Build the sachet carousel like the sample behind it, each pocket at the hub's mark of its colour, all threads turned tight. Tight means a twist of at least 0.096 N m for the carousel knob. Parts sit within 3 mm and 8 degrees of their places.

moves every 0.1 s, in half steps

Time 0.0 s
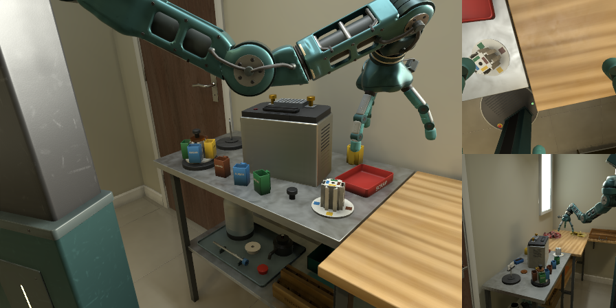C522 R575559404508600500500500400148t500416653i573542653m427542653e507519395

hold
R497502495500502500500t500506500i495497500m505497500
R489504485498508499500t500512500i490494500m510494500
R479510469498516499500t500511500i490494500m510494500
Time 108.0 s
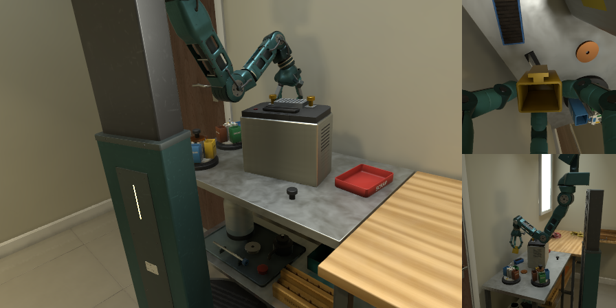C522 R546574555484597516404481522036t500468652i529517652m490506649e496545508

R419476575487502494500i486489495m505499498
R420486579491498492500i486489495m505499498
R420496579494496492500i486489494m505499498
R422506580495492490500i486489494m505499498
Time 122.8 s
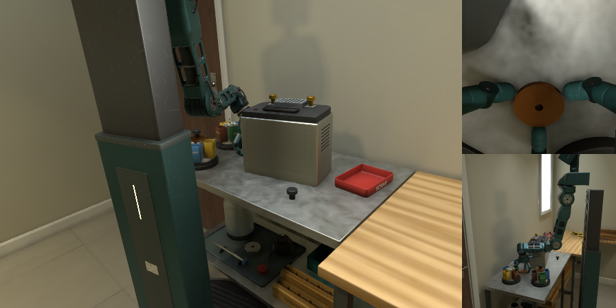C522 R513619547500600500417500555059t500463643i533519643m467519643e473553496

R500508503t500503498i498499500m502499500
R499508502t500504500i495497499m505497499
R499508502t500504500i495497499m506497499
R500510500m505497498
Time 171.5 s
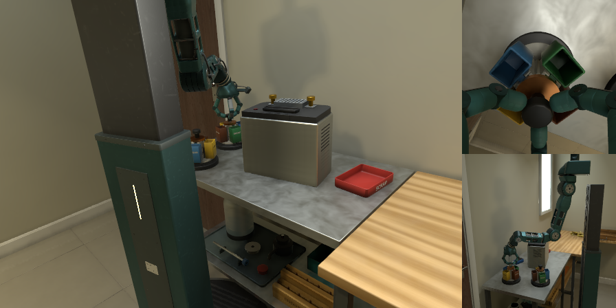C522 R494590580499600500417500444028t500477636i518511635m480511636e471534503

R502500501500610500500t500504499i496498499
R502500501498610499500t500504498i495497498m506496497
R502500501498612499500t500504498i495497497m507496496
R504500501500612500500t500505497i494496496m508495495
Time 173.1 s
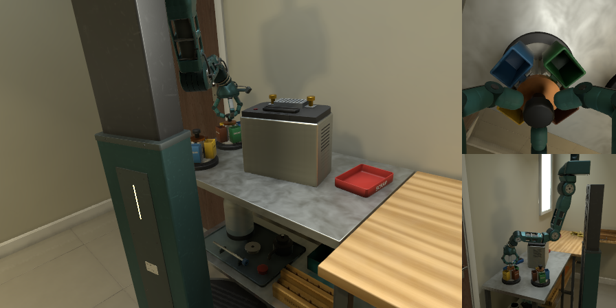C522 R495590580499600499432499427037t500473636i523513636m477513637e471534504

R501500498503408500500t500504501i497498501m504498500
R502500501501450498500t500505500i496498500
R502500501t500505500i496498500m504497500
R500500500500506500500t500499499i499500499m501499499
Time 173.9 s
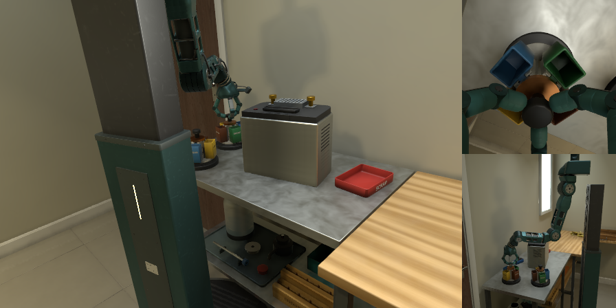C522 R495590580500600500420500440028t500477635i518510635m480511636e471534503

R502500501500610500500t500503499i497498498m506497497
R502500501500612500500t500503499i496498498m507496497
R502500501498612499500t500504498i495497497m507496496
R502498501497612500500t500504498i494497497m508495496
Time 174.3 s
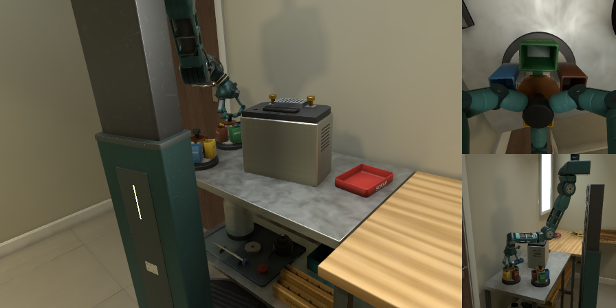C522 R494590580500600500402500518026t500478635i518510635m481511636e470530515

R503498500499604502500i495497498m506497497
R504500501500576500500t500501499i499499499m502499499
R503500500500540500500t500499500i501500500m499500500
R503500500499496502500t500498500i501501500m498501500
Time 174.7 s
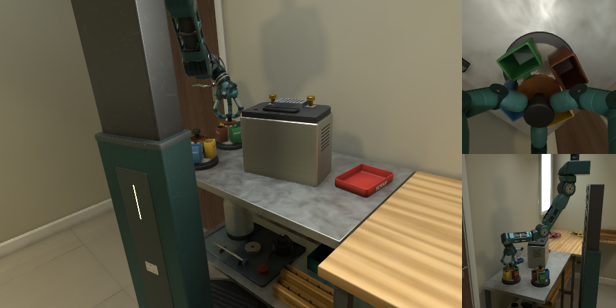C522 R494590580501600501419501559029t500477636i519511635m480512636e472525525

R503500500499456502500t500497500i501501500m498501500
R501502498500422503500t500497500i502501500m498501500
R498502499500400503500t500497500m498501500
R498500499500392500500i501501499
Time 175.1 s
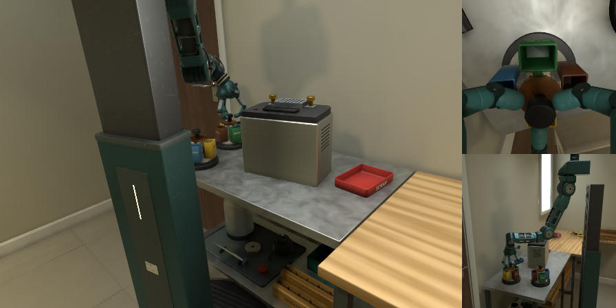C522 R495590580499600500400499503034t500474635i521512636m478513636e471529517

R500500500500390500500m499501500
R501500498500390500500t500499501i502501501
R501500498502392501500
R501500498502394501500
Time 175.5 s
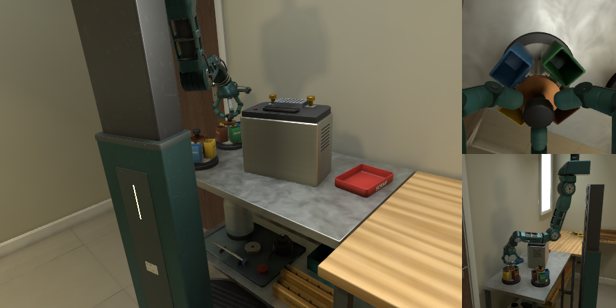C522 R495590580499600499429499430037t500473636i523513636m477513636e471534504

R500500500503402500500t500504500i498499500m502499500
R502500501501440498500t500506500i496498500m504498500
R501500498501482498500m504498500
R500500500500504500500t500501500i499499500m502499500
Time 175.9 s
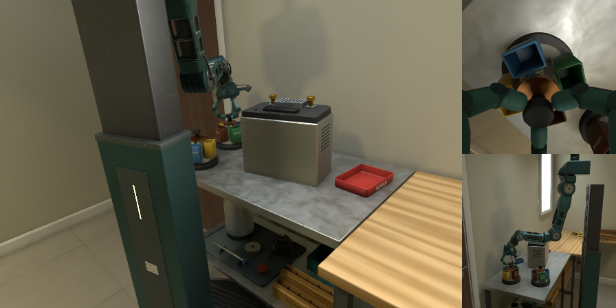C522 R495590580500600500457500409029t500477637i520511636m479512637e472535500

R500500500500518500500t500500499i499499499m502499498
R500500500500552500500t500501498i497498498m504498497
R501500498500586500500t500502498
R500500500500604500500t500504499i496497498m505497498
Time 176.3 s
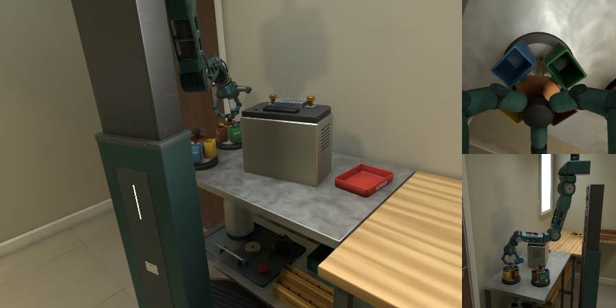C522 R495590580500600500422500437028t500477635i518510635m480511636e471534503

R500500500500610500500t500504499i496497498m506496498
R502500501500612500500t500504498i495497497m507496496
R502500501500612500500t500505498m508495496
R502500501498610499500i494496496m508495495
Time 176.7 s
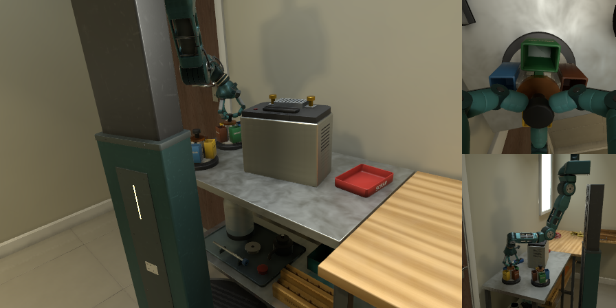C522 R494590580500600501401500514026t500479635i518510635m481511636e470530515

R502500501497608500500t500504498i495497497m506496496
R503500500499582502500t500501499i498499499m502499499
R503500500500548500500t500499500i501500500m499500500
R503500500500504500500t500498500m499501500
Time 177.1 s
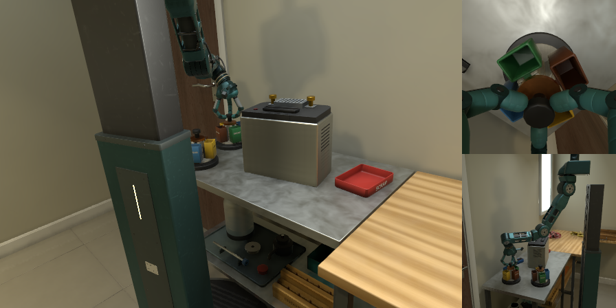C522 R495590580501600500420501560028t500478636i519511635m480512636e472525525

R503500500500464503500t500498500i501501500m498501500
R502500501500426503500t500497500i501501500m498501500
R500502500500402503500t500497500i502501500m498501500
R498502499500392500500i502501499
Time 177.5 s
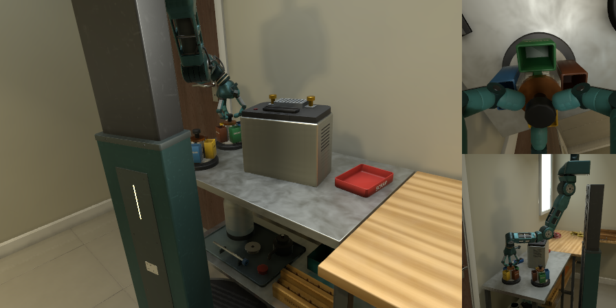C522 R495590580499600500400499507034t500475636i521512636m478513636e471529518

R498500499500392500500
R500500500502390501500t500499500i501501500
R501500498502390501500t500499501i501501501m499500500
R501500498503392500500
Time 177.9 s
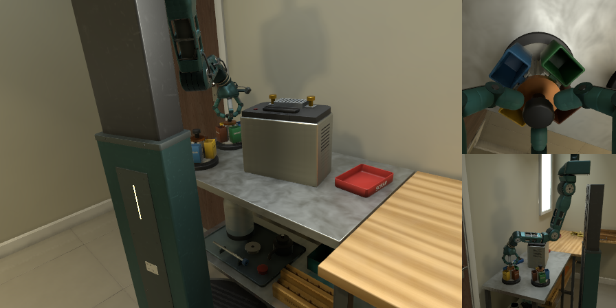C522 R495590580499600499426499432036t500473636i523513636m477513636e471534505

R501500498503398500500
R502500501501430498500
R502500501
R500500500500494500500
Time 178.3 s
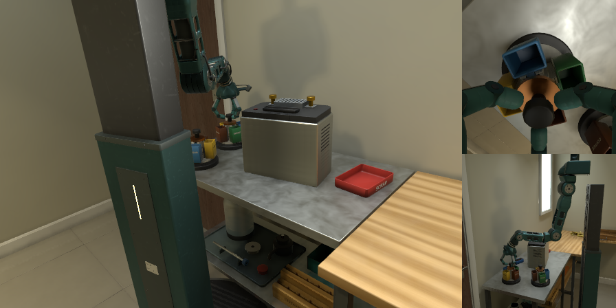C522 R495590580500600500459500409037t500473636i523513636m477513636e472535500

hold
hold
R500500500500502500500t500502500i499500500m501499500
R500500500500506500500t500505500i496498500m504498500
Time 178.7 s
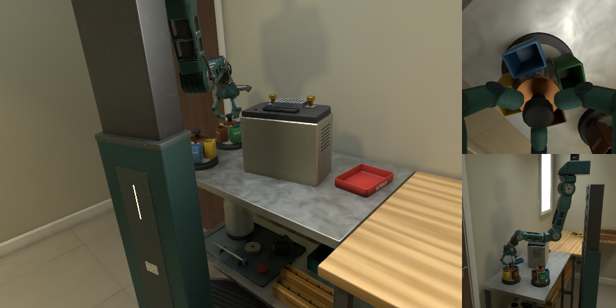C522 R495590580500600500459500409035t500474636i523513636m477513636e472535500

R500500500500510500500t500505500
R500500500500518500500t500504500m504498500
R500500500499550502500t500499499i500500499m501499499
R500500497499586502500t500501498i498499498m503498497
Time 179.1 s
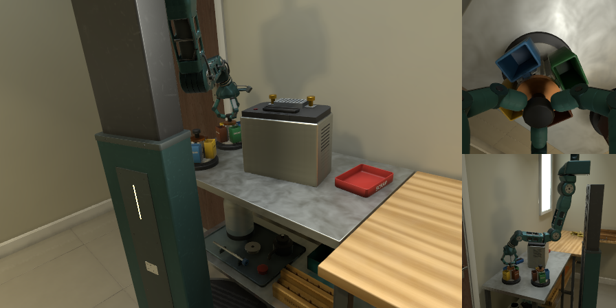C522 R495590580499600500436499423030t500477636i520511635m480512636e471535501

R500500500498604499500
R502500501500610497500t500503499i497498499m504498498
R502500501501612498500t500503499i497498499m504497498
R502498501500612500500t500503498i496498498m505497497
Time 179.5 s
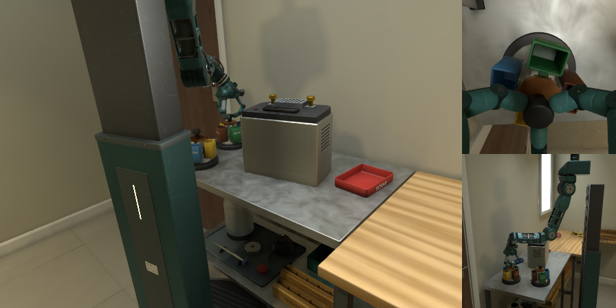C522 R494590580500600500400500494027t500478636i518510634m480511635e470532511

R502498501500610500500t500503498i495497498m506496497
R503500503500608500500i496498498m505497497
R504498501500582500500t500501499i499499499m502499499
R503498500499548502500t500499500i501500500m499500500
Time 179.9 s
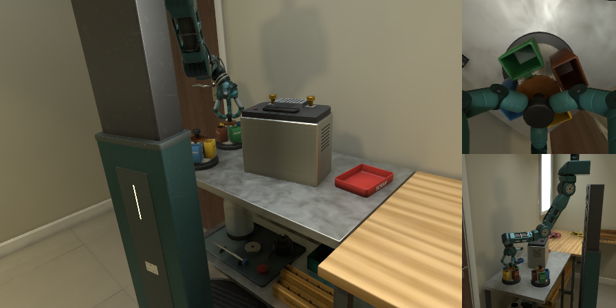C522 R494590580501600500418500557028t500478635i519511635m480511635e472525524

R503500500499504502500t500498500i501501500m499501500
R503500500499464502500t500497501i501501500m498501500
R500500500502426501500i501501500m497501500
R500502500502402501500t500498500
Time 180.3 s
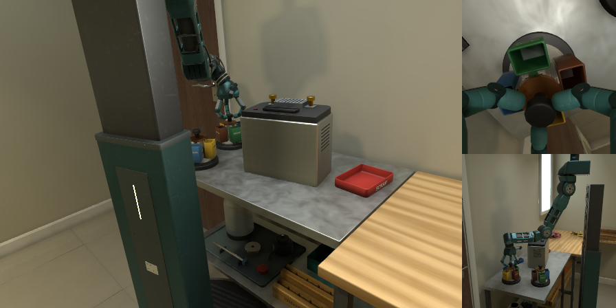C522 R495590580500600500403500526033t500475636i521512635m478513635e471527521

R498500499500392500500m499500500
R500500500500392500500
R501500498500392500500t500499500i501501500
R501500498502390501500i502501501m500500501
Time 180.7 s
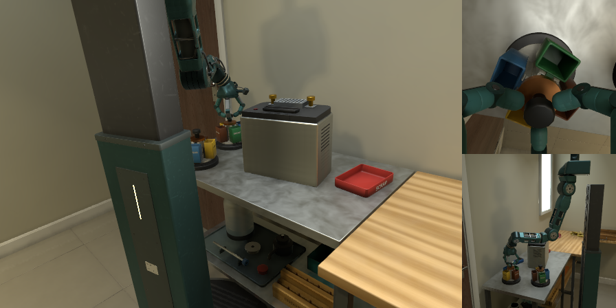C522 R495590580500600499414499449034t500474635i521512635m477513635e470533508

R501500498502392501500t500499501i502501501m499500501
R501500498500398500500t500502501i500500501m501500501
R500500500501432498500t500505501i496498501m504498501
Rm504498500
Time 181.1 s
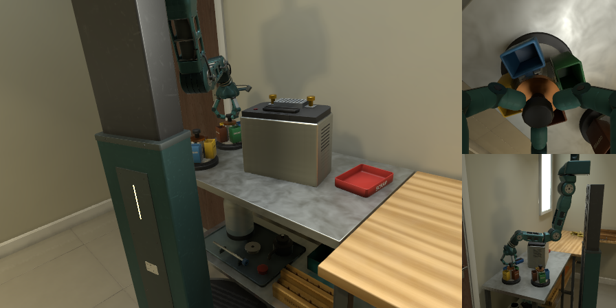C522 R495590580500600500458500409031t500477637i521512637m479512637e472535500

R502500501500502500500t500501500i498499500m502499500
R500500500500514500500t500501498i498499498m503498497
R500500500500544500500t500502498i497498497m505497497
R501500498500580500500m504498497
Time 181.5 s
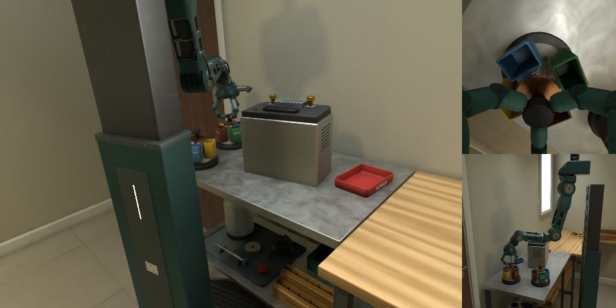C522 R495590580500600500439500421028t500477636i518511635m480511636e471535501

R500500500500602500500i497498498
R500500500500610500500t500503498i497498498m505497497
R502500501500612500500t500504498i496498498m506497497
R502498501500612500500i495497497m507496496
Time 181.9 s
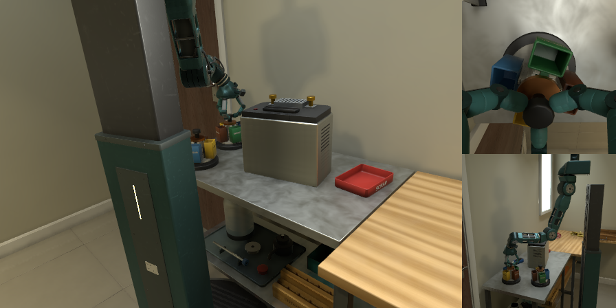C522 R494590580500600500401500489027t500478635i518510635m480511636e470532511

R502498501498610499500t500504498
R502498501498610499500
R503498500500588500500t500502499i498499499m503498498
R503498500500556500500t500499500i501500500m499500500
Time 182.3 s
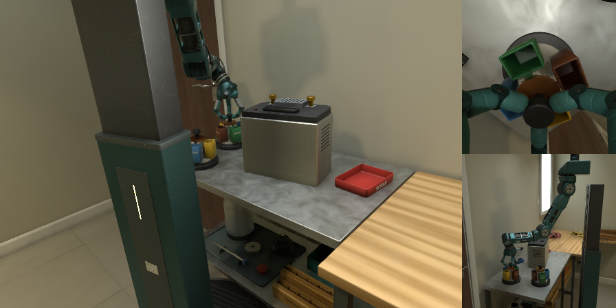C522 R494590580501600500417501556027t500478635i519511635m481511636e472525524

R503498500499512502500
R503500500500470503500t500498500i501501500m498501500
R500502500500434503500t500497500i501501500m498501500
R498502499502408501500t500497500i502501499m497502500
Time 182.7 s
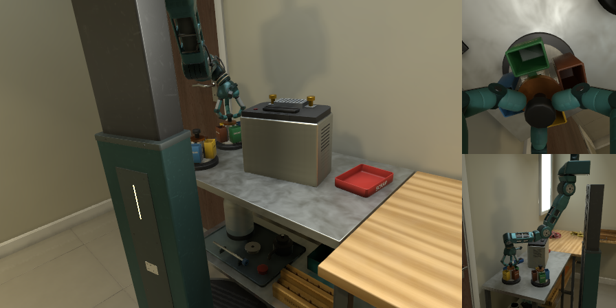C522 R495590580500600500405500530032t500476635i521512636m478512636e471527522

R500500500500394500500m498501500
R500500500500390500500t500498500i501501500
R500500500500390500500i501501501
R500500497502390501500t500499501
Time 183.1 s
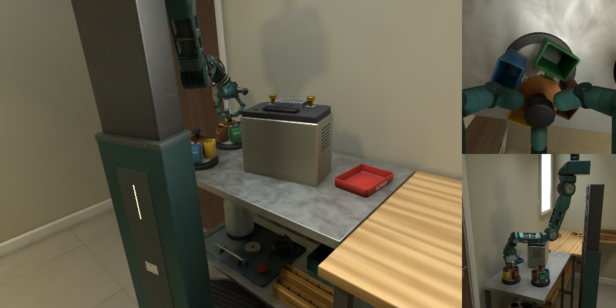C522 R495590580500600499412499452036t500474635i522513635m477513636e470533508

R500500497502392501500t500499501i501501501
R501500498502394501500t500501501m500500501
R502500501501424498500t500505501i496498501m504498501
Rt500505500
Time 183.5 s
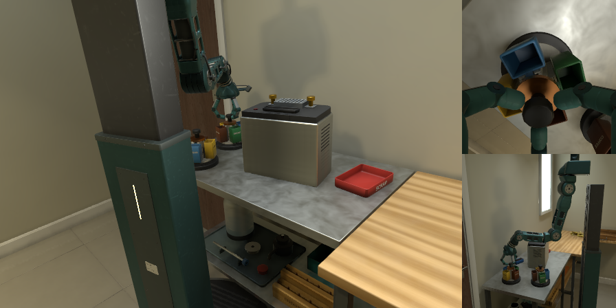C522 R495590580500600500458500409032t500476637i521512637m478512637e472535500

R502500501500498500500t500505500m505497500
R501500498500510500500t500500499i499499499m502499499
R501500498500538500500t500501498i497498497m504498497
R500500497500574500500t500503497i495497496m506496495
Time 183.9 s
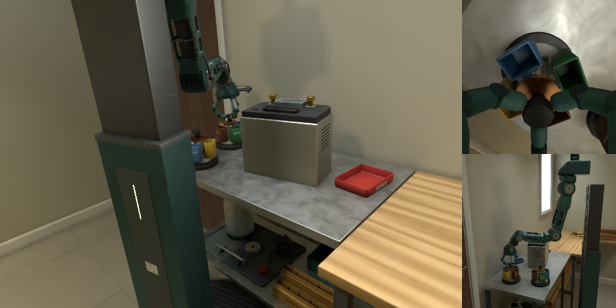C522 R495590580500600500441500419028t500477636i519511635m480511637e471535501

R500500500500598500500
R502500501500608500500t500504498m506496496
R502498501500612500500t500505498i496497498m507496496
R502498501500612500500i495497497
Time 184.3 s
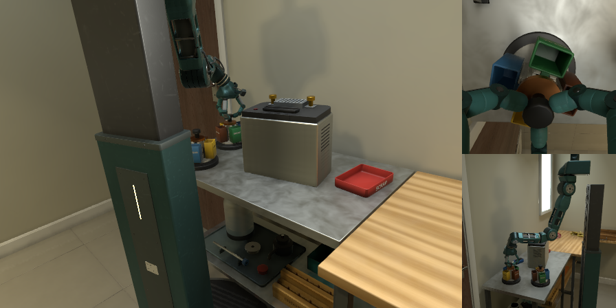C522 R494590580500600500401500485027t500478636i518510635m481511636e470532510

R502498501500612500500
R503498500498612499500
R503498500498594499500t500502499i497498499m504498498
R503498500500562500500t500499500i499500500m501500500
